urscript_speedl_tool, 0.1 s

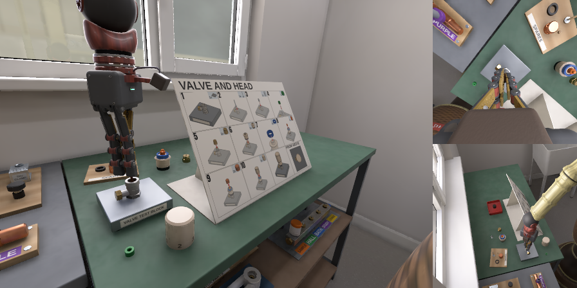R -173 172 364, 0 100 0, 9 0 100, 3. Base. Camera 1046, 1 31 95, 100 -4 0

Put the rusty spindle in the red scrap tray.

speedl(in_tool([0.005, 0.042, -0.117, 0.00, 0.00, 0.00]), a=5)
rq_move(254)
set_base([0.000, 0.000, 0.00])
